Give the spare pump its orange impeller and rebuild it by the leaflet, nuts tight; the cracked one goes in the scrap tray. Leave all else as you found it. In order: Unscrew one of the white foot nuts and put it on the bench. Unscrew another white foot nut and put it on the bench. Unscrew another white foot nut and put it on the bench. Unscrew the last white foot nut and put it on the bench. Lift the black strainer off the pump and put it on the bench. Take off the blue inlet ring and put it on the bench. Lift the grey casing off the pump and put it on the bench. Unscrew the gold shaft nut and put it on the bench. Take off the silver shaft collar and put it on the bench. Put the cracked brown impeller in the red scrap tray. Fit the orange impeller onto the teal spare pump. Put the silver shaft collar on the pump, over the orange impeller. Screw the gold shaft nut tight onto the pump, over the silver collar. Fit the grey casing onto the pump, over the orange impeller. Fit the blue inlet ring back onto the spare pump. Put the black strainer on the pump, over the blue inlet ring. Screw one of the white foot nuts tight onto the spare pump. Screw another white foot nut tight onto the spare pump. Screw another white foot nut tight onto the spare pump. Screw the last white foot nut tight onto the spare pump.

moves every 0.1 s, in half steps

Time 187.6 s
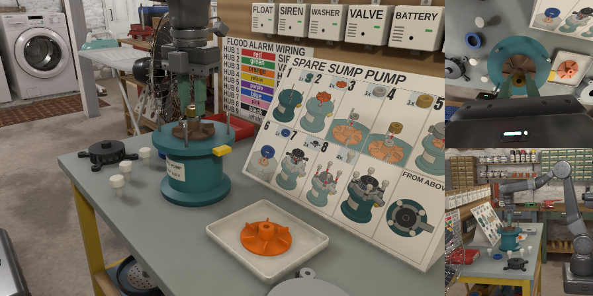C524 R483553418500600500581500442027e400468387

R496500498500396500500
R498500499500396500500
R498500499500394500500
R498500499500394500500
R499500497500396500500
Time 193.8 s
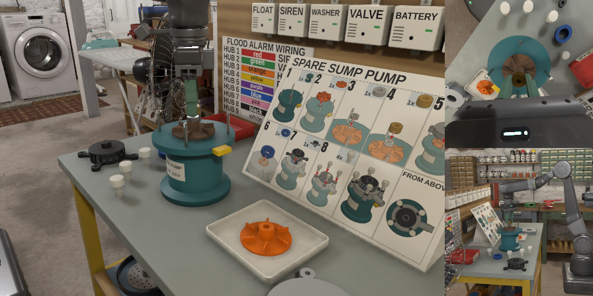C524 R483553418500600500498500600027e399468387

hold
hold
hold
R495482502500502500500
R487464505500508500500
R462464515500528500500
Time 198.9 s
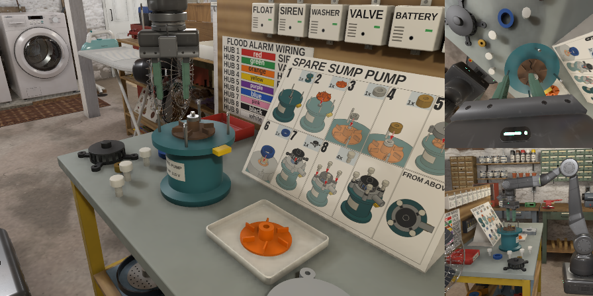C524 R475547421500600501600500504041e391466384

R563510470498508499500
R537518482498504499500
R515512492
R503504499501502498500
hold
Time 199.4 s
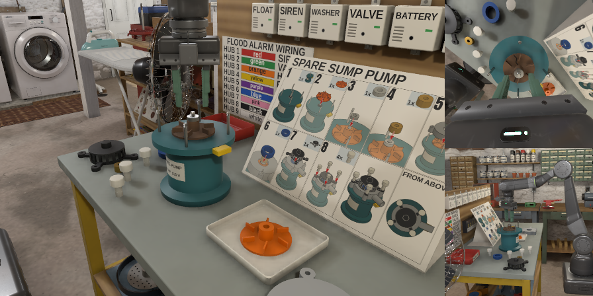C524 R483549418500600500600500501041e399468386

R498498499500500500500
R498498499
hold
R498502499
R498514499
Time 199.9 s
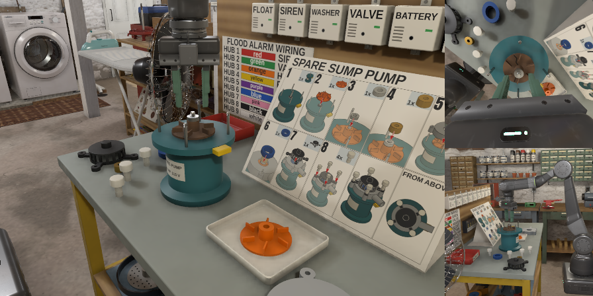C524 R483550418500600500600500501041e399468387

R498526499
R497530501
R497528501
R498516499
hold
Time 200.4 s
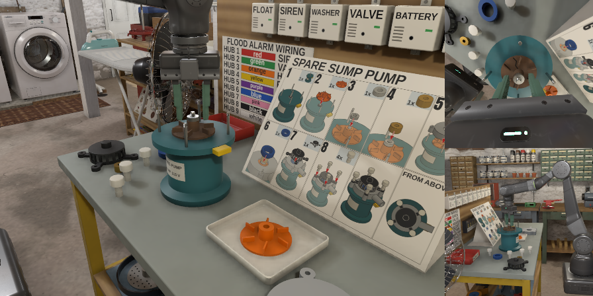C524 R483556418500600500600500501041e400469388

R498500499
R498500499500500500460
hold
R498498499
hold
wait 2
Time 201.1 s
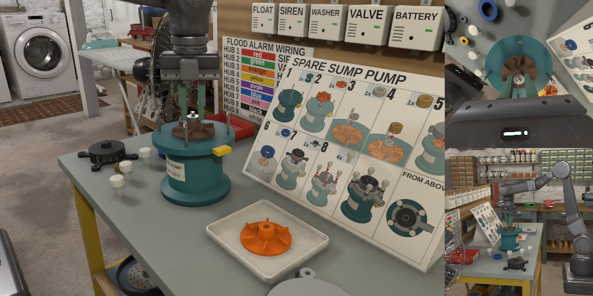C524 R483556418500600500600500501023e401469388

hold
hold
R498478499
R496458503
R496450518
R494456541
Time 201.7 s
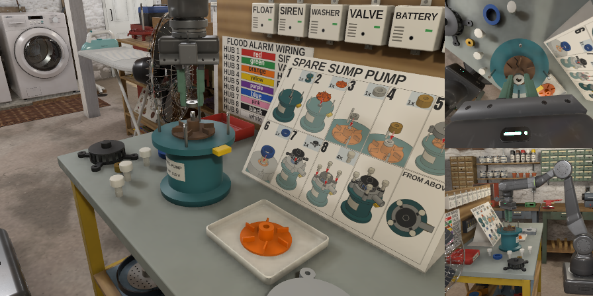C524 R483548421500600500600500501023e399468387

R488474576
R485494606
R485522617
R485546612
R485574601
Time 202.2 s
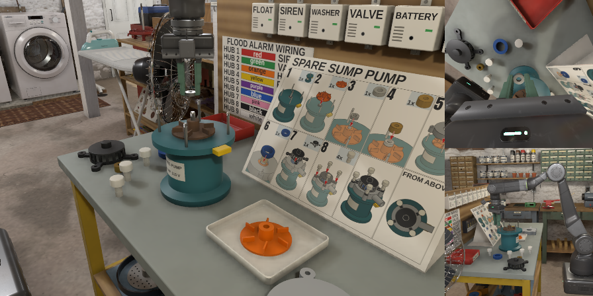C524 R479553449500600499600500501023e403472399

R488592592
R488602585
R487602583
R489604574
R491602562
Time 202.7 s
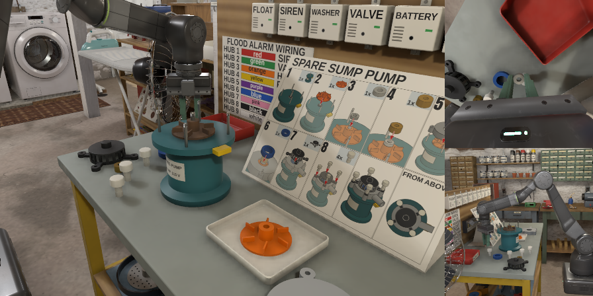C524 R476581471500600499600500501023e411482416

R495590539
R497572516
R498552504
R498536499
R499518497
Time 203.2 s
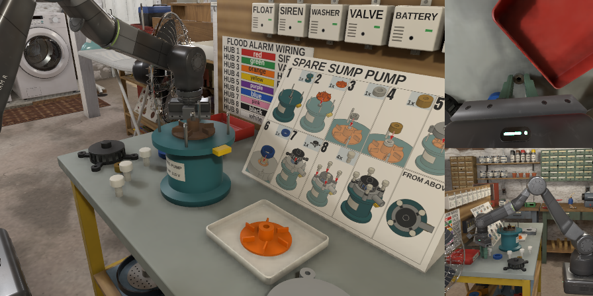C524 R475597475500600500600500501023e415488425

hold
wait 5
R501500498500500500511
hold
hold
hold
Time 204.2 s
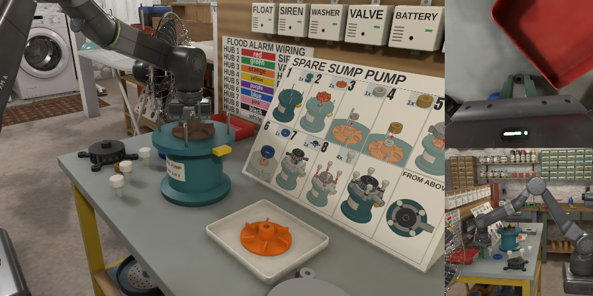C524 R476597475500600500600500501023e415489425

hold
R499498497
hold
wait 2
R498480499
R498460499
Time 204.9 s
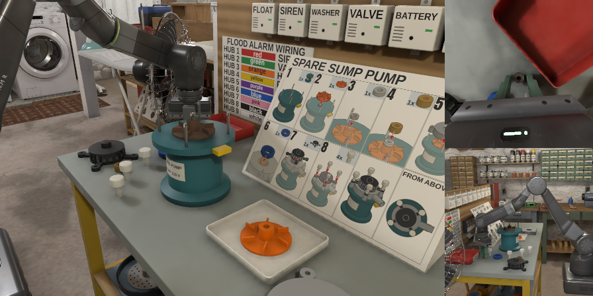C524 R476594475500600500600500501034e415488424

R499446497
R500444496500500500507
R501440485
R503438470
R506426450
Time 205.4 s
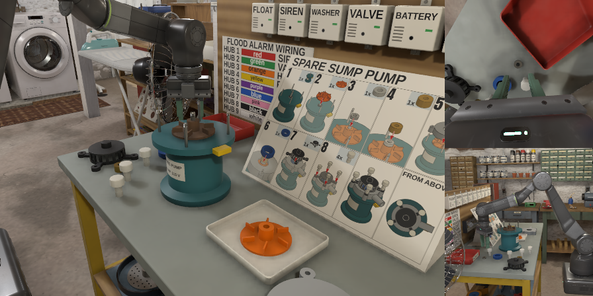C524 R476578471500600500600500501041e411483418

R507416433
R509408420
R508408418
R509410416
R509416411
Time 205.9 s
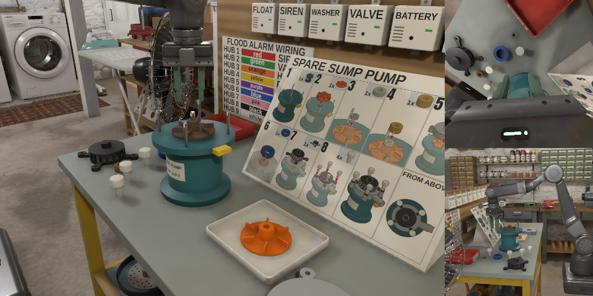C524 R479554449500600500600500501041e404473402

R510436399
R513460389
R513482389
R512498400
R508510426
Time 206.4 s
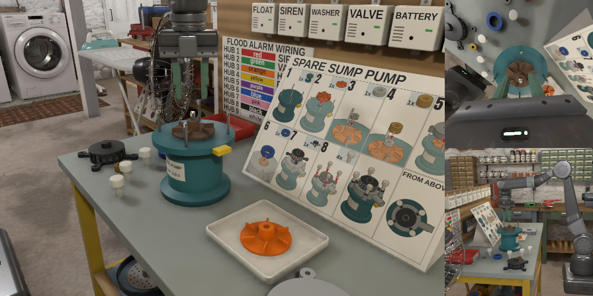C524 R482547422500600501600500501041e399468388

R503516455
R500512480
hold
hold
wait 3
R497500501
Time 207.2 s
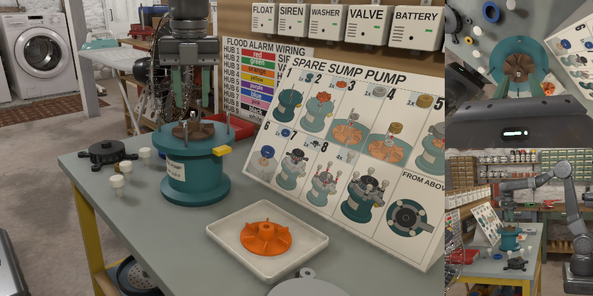C524 R483549418500600500600500501041e399468387

hold
R497498501
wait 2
R498510499
R498524499
R498532499
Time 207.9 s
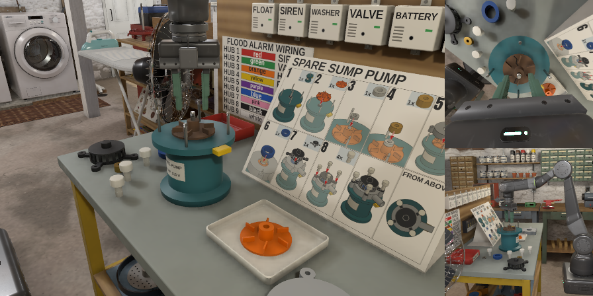C524 R483552418500600500600500501041e399468387

R498534499
R498530499
R498524499
R498514499
R498504499
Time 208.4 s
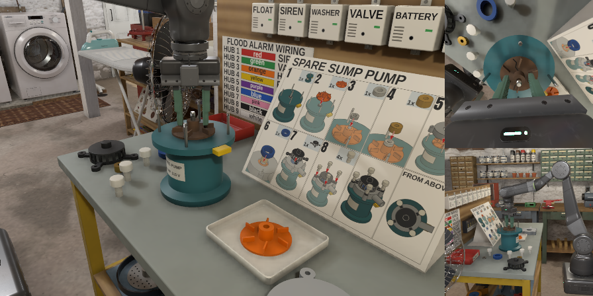C524 R483559418500600500600500501041e401469388

hold
R498498499501500498460
R498498499
hold
hold
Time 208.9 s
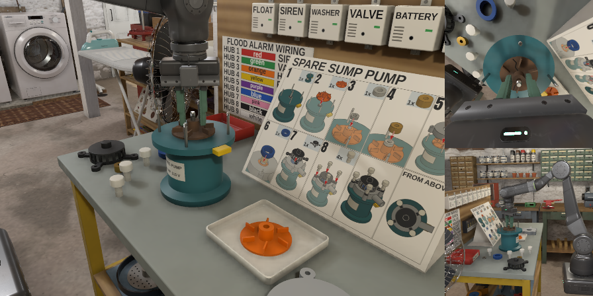C524 R483559418500600500600500501025e401469388

hold
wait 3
R498478499
R498458499
R498444499
R499440502
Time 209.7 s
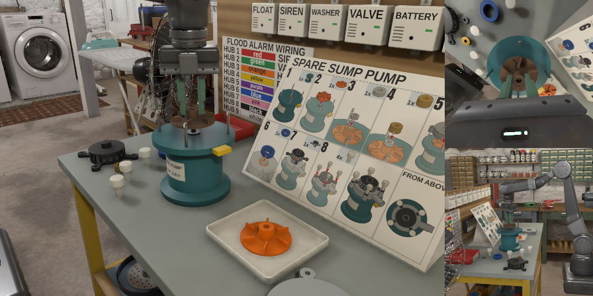C524 R483552418500600500600500501025e399468387

R500444513
R503454535
R510472573
R517490605
R519504624
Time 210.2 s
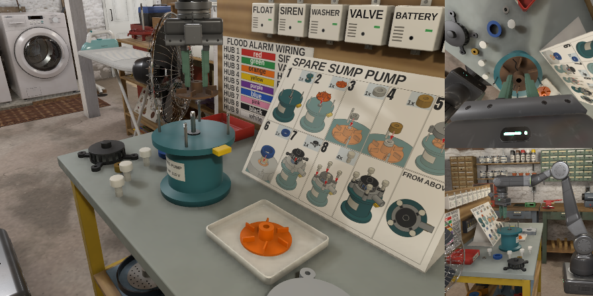C524 R484542429500600500600500501025e403470393

R519512628
R516530625
R517550619
R517566610
R517576605
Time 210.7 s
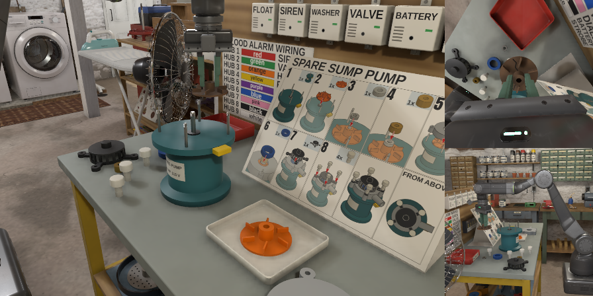C524 R490552466500600499600500501025e415482413

R516580603
R516580603
R514576597
R514570588
R510552567
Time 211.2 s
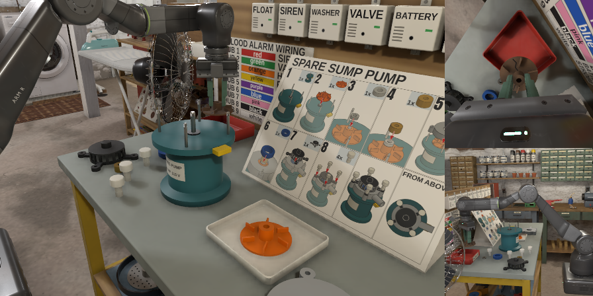C524 R494573493500600500600500501025e424501434

R509534542
R504516520
hold
hold
hold
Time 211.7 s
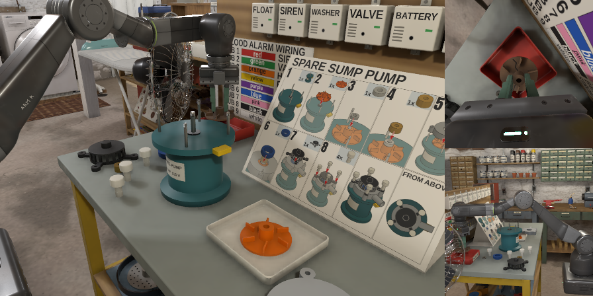C524 R495578499500600500600500501025e426507438

hold
hold
R500498496
hold
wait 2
R501516498
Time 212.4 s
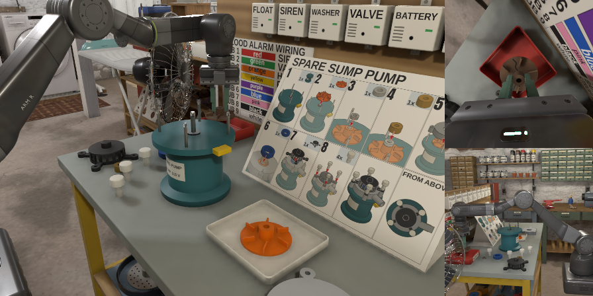C524 R496578499500600500600500501025e426507438

R502538496
R502550496
R499550497
R499542497
R499528497
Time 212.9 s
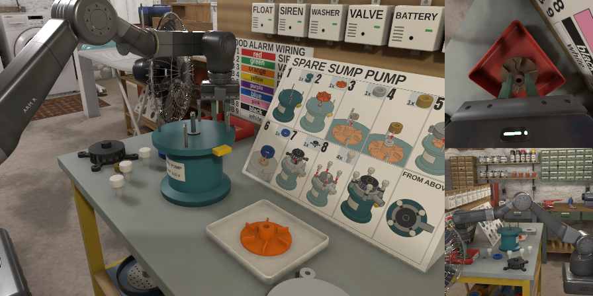C524 R496590498500600500600500501025e428509439

R499512497
hold
R498500499
hold
R498500499500500500511
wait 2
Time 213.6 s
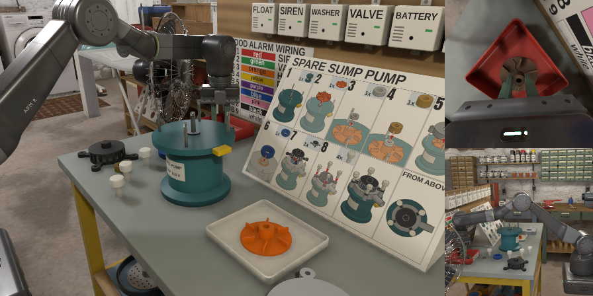C524 R496592498500600500600500501027e428510440

R499500497
hold
hold
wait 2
R498478499
R500458496
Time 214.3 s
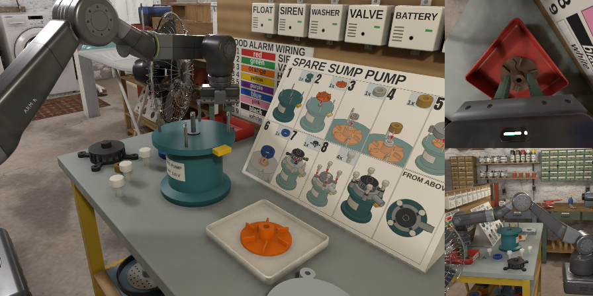C524 R496591498500600500600500501036e427509439

R501446483500502500500
R504444464500506500504
R510446432500510500500
R516446401500514500500
R519446385500518500500
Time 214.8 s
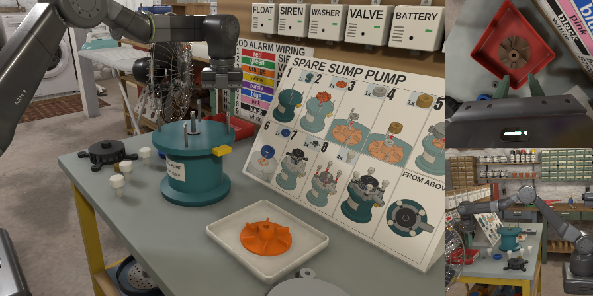C524 R498577485500600500600500494040e426498429

R519444381500520500500
R519444381499520502500
R517444380499520502500
R517444380500518500500
R518442378498518499500
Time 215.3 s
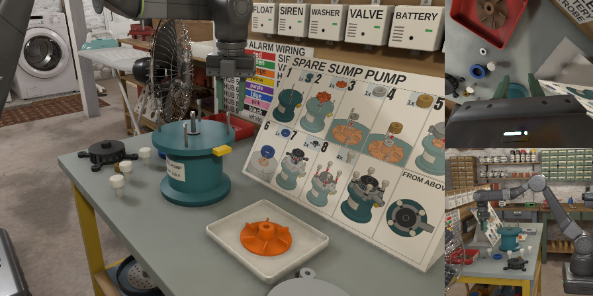C524 R503562453500600501597500476040e423485410

R517442380498520499500
R519446381500520500500
R518450378500518500500
R519458376497518501500
R519484376497520501500
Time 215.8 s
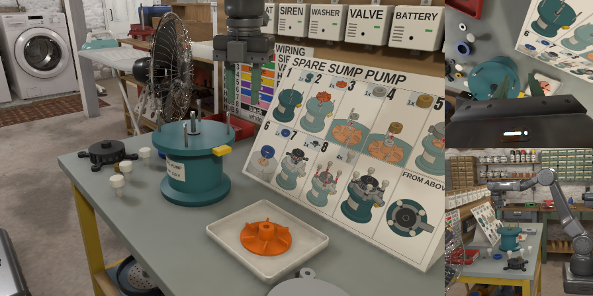C524 R508549423500600501592500461040e420478394

R518516378500520500500
R515552388500518500500
R515576399498516499500
R514592409498514499500
R512596413498514499500
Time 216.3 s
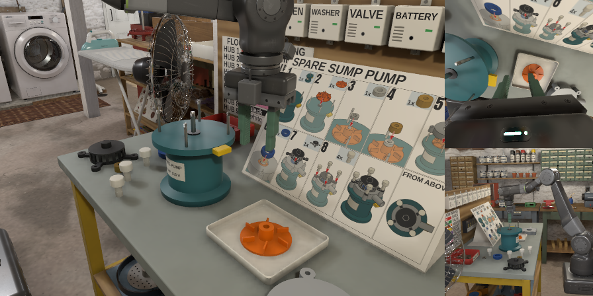C524 R514563390500600501583500445040e425478384

R510592418498514499500
R508582426500512500500
R506564445500508500500
R504542464498506499500
R500518482
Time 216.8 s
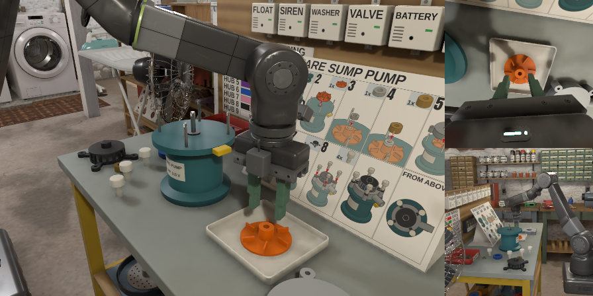C524 R517583373499600500578501437040e434483379

hold
R498498499501500498500
hold
hold
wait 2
R495498502
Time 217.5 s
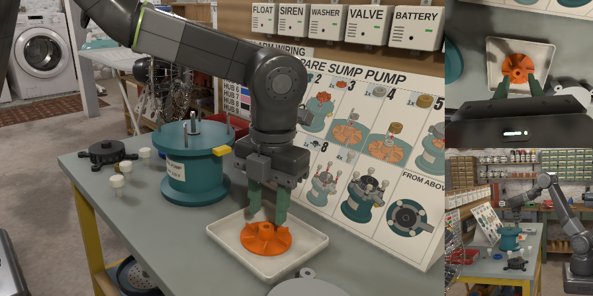C524 R517584372500600500577500437040e434483378

R494498504
hold
hold
hold
R497514501
R499530502
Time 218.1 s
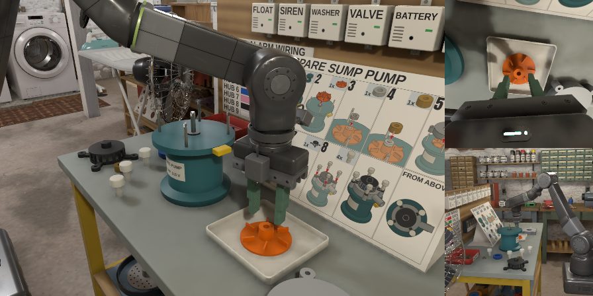C524 R516585373500600500577500437040e434483378

R499536502
R497530501
R497516501
R497504501
hold
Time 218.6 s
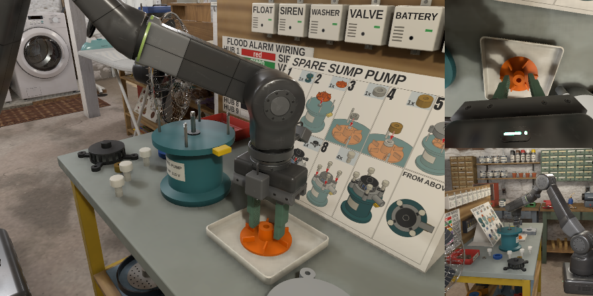C524 R517592373500600500577500437040e437486379

R497498501500500500460
hold
hold
hold
hold
hold
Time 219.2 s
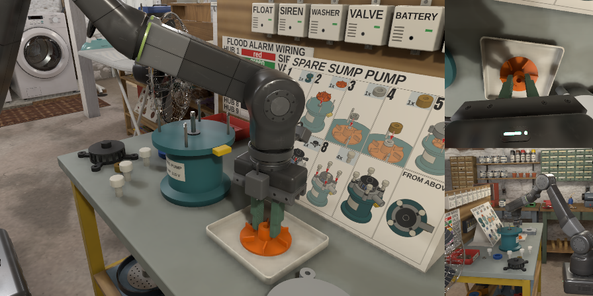C524 R517592373500600500577500437024e437486379

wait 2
R497480501
R497460501
R494444504
R489436508
R482422520
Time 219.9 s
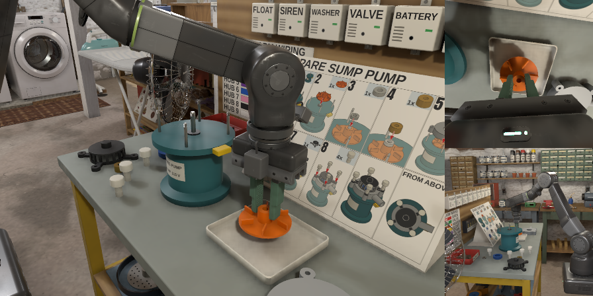C524 R516581374500600500577500436024e432482379

R474408532
R467396542
R462392548
R455398558
R446410567
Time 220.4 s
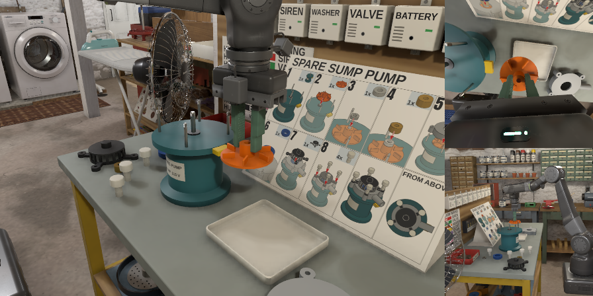C524 R507555386500600500577500436024e417474381

R438426579
R432444587
R430464593
R428478592
R438490579
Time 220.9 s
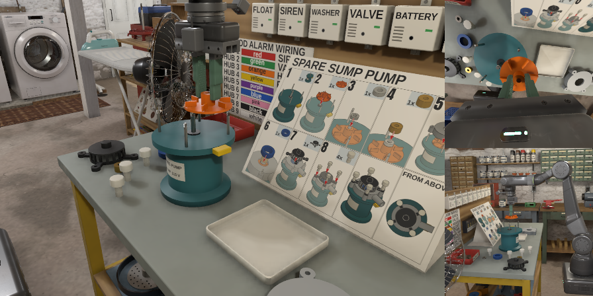C524 R490542409500600500577500437024e401468385

R454500560
R472512535
R485520517
R493516506
R497508501
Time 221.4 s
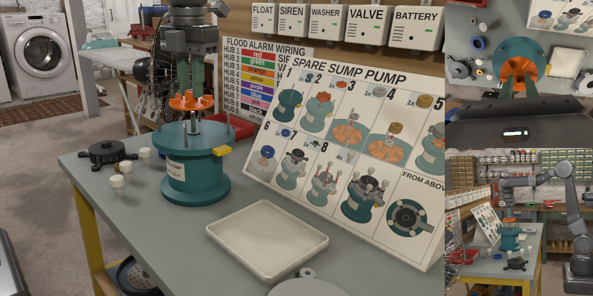C524 R483544418500600500577500436024e398468386

hold
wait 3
R498500499
R499500497
hold
hold
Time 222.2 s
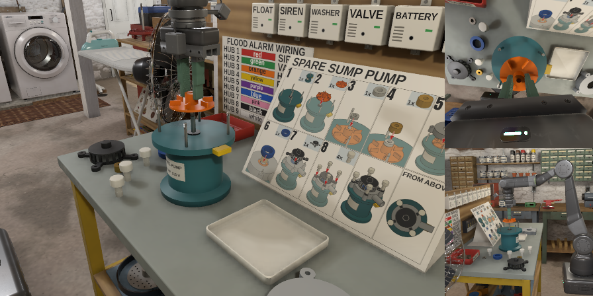C524 R483545418500600500577500437024e398468386

hold
R498508499
R498518499
R500520500
R500514500
R498508499
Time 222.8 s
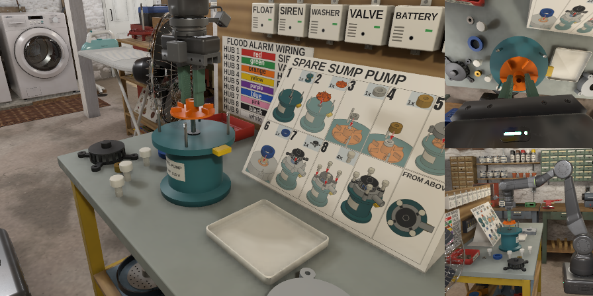C524 R483549418500600500577500437024e399468387

hold
hold
hold
R498512499
R498526499
R498536499
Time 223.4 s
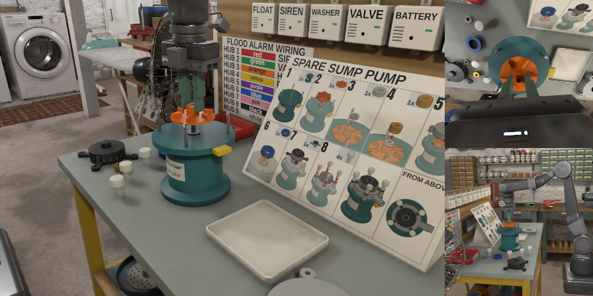C524 R483552418500600500577500437024e399468387

R498536499
R498530499
R498520499
R498508499
hold
